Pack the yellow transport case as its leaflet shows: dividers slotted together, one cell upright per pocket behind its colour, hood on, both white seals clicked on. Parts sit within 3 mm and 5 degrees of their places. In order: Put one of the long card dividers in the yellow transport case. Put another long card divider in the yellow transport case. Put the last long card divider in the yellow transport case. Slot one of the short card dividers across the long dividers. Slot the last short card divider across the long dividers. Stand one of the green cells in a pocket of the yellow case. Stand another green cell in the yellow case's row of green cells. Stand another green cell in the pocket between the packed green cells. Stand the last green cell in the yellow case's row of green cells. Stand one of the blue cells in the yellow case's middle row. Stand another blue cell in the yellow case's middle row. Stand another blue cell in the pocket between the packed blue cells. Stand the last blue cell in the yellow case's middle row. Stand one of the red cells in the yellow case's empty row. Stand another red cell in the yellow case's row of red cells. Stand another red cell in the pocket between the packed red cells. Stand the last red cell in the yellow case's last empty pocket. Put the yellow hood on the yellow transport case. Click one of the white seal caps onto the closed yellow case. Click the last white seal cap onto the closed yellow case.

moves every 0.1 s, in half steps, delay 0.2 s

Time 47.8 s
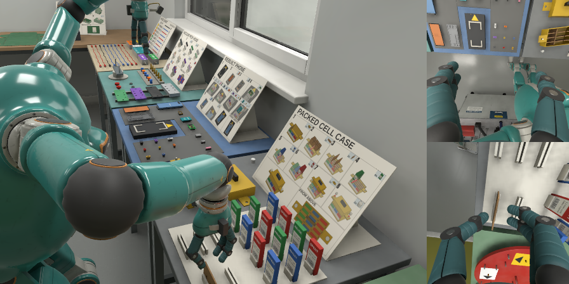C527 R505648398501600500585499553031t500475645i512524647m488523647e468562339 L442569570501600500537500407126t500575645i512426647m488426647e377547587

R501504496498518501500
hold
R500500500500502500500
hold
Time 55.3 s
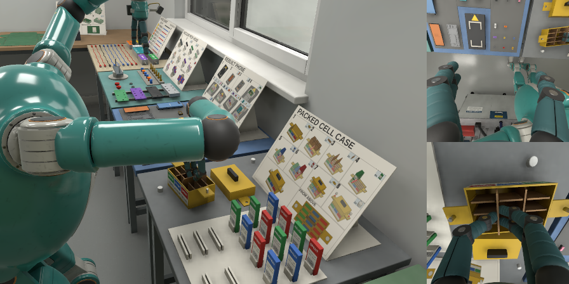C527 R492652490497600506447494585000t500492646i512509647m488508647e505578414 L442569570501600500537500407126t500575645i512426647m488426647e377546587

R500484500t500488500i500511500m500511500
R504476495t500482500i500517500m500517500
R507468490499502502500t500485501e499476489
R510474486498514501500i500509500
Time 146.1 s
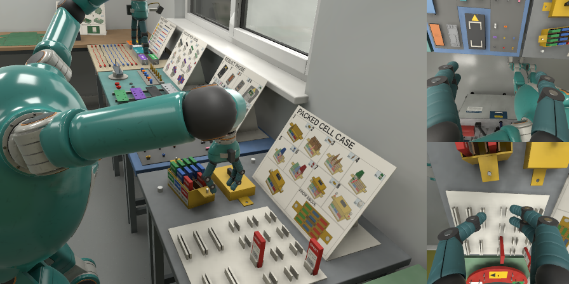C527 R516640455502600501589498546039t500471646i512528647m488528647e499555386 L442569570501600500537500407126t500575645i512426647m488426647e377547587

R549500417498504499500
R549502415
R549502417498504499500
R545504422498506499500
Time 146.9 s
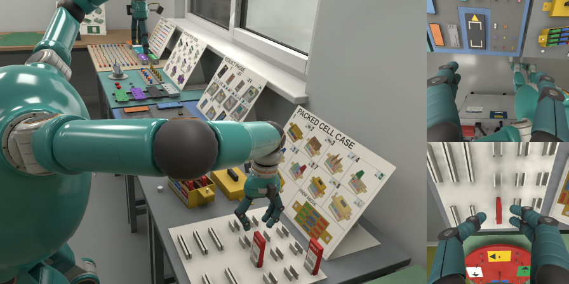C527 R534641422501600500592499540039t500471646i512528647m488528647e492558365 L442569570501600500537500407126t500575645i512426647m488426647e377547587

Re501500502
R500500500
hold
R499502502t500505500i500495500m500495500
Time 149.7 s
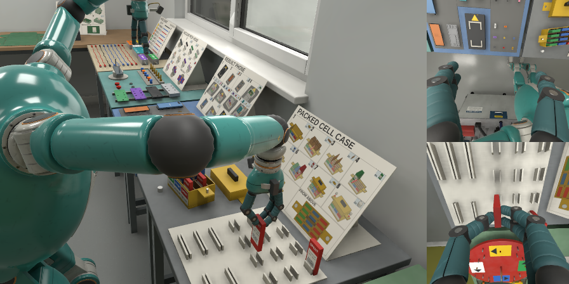C527 R534634422501600500592499539006t500488645i512511646m488510647e491556364 L442569570501600500537500407126t500575645i512426647m488426647e377547587

R446464582501492498500e511476539
R443476585e513476546
R440488586500496500500e517478560
R440496588500494500500
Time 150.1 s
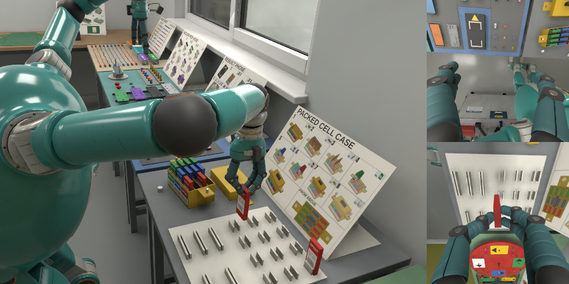C527 R524624438503600500590498544006t500488645i512511646m488510647e492551369 L442569570501600500537500407126t500575645i512426647m488426647e377547587

R441500589
R441500589502496501500
R440500588502496501500e511486581
R440502586500496500500
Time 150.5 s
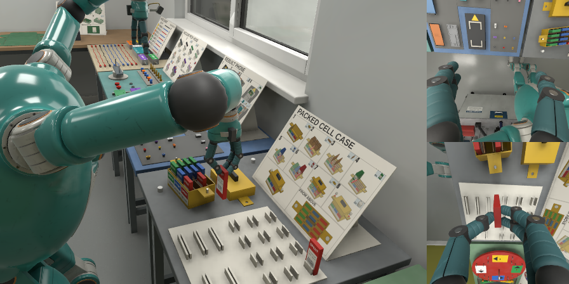C527 R509623460503600500588498547006t500488645i512511646m488510647e497547388 L442569570501600500537500407126t500575645i512426647m488426647e377547587

R443504583500496500500
R447504576502496499500
R462508557502494499500
R476508537500494500500
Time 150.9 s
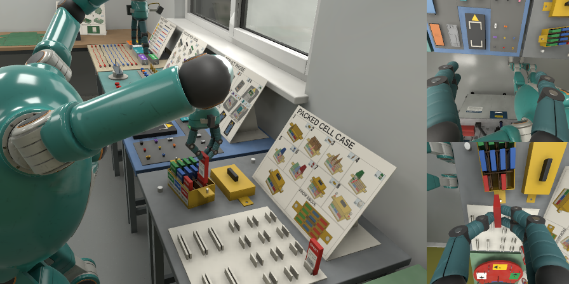C527 R496623478503600500587497550006t500488645i512511646m488510647e498545406 L442569570501600500537500407126t500575645i512426647m488426647e377547587

R488506517500496500500
hold
hold
hold
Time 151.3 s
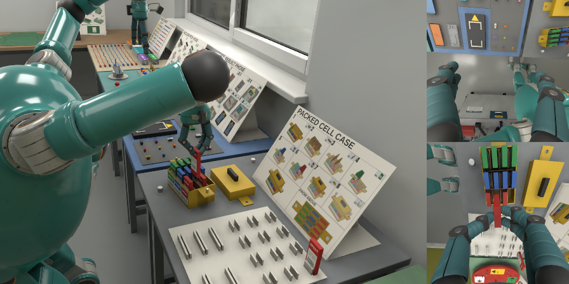C527 R493625483504600500585497553006t500488645i512511646m488510647e498546411 L442569570501600500537500407126t500575645i512426647m488426647e377547587

R499514502501500502500e500502506
R498528506
R501538504
R500542500
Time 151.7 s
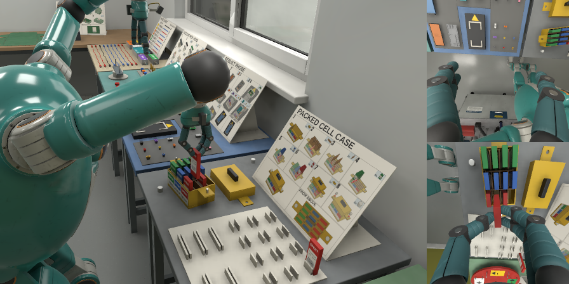C527 R493627483503600501585497553006t500488645i512511646m488510647e498546412 L442569570501600500537500407126t500575645i512426647m488426647e377546587

R500538500
R500534500
R501540498
R499544496
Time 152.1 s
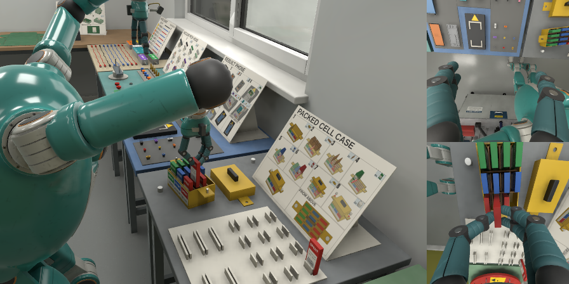C527 R493635483503600501585497553006t500488645i512511646m488510647e500550413 L442569570501600500537500407126t500575645i512426647m488426647e377546587

R499538498
R501526498
R500514500e501504504
Re499498504
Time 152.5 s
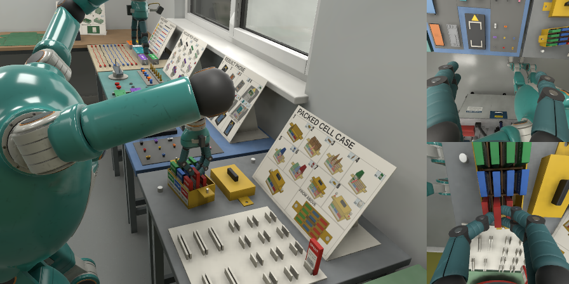C527 R493643483503600501585497553006t500488645i512511646m488510647e501555414 L442569570501600500537500407126t500575645i512426647m488426647e377546587

hold
hold
R501502498t500519490i500485493m500484493
Rt500507497i500495498m500495498
Rt500499500i500501500m500501500
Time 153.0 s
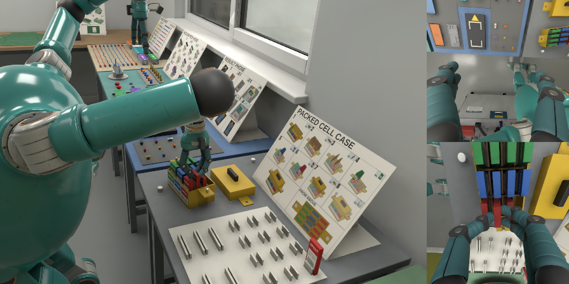C527 R493645483503600501585497553006t500488645i512511646m488510647e501555415 L442569570501600500537500407126t500575645i512426647m488426647e377547587

Rt500498500i500502500m500502500
R500494500t500497500i500503500m500503500
R500490500t500496500i500504500m500504500
R500484500t500488500i500512500m500512500
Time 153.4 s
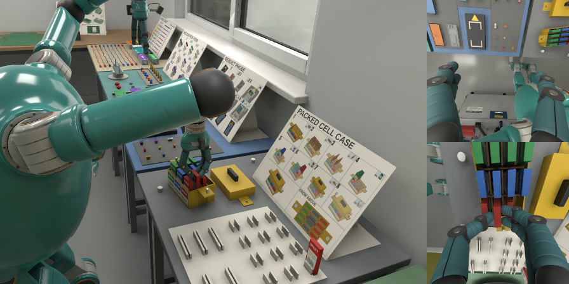C527 R493645483503600501585497553011t500485646i512513647m488513647e501555415 L442569570501600500537500407126t500575645i512426647m488426647e377547587

R502480499t500487500i500514500m500514500
R514486490
R528496475
R551500455498502501500
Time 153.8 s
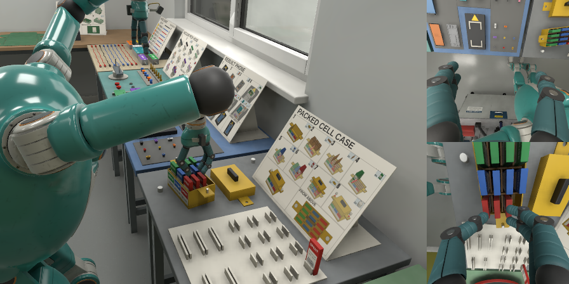C527 R494641482503600501585497553033t500473646i512524647m488524647e501554414 L442569570501600500537500407126t500575645i512426647m488426647e377547587

R569500439e504504440
R577500432500504500500e500502431
R580500430e498504432
R580500428500502500500e496508438
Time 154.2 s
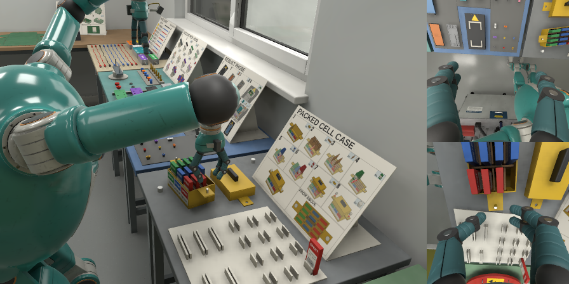C527 R508641470502600500586498551040t500471645i512528647m488528647e502554400 L442569570501600500537500407126t500575645i512426647m488426647e377547587

R582500429500504500500e495510442
R583502427e494510450
R580502428498504499500
R580498430
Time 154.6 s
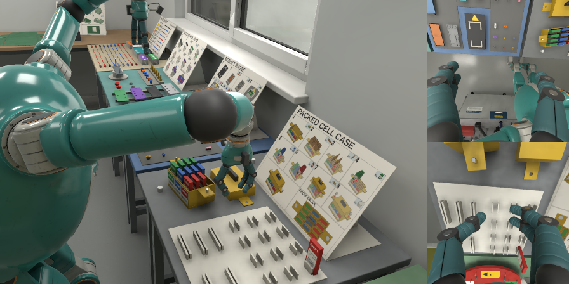C527 R524641456502600501587498549040t500471645i512528647m488528647e501556390 L442569570501600500537500407126t500575645i512426647m488426647e377546587

R582500429500504500500
R582500429500504500500
R582500429500504500500e498514485
R580502428500506500500e501510496
